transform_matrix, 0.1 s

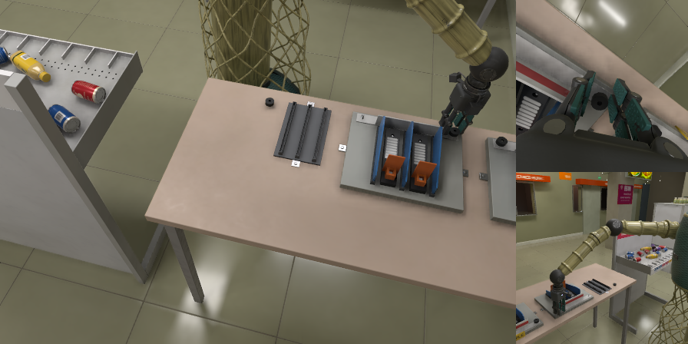R 927 89 49, 0 0 -100, 49 87 0, 34. Base. Camera 1289 -841 990, -47 31 -83, 54 84 1
matrix: -0.874 0.486 0.003 0.927 0.486 0.874 -0.003 0.089 -0.004 -0.001 -1.000 0.049; gripper: 0.034
base: 0.000 0.000 0.000

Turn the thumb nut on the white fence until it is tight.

matrix: -0.874 0.486 0.000 0.941 0.486 0.874 0.000 0.077 0.000 0.000 -1.000 0.048
base: 0.000 0.000 0.001
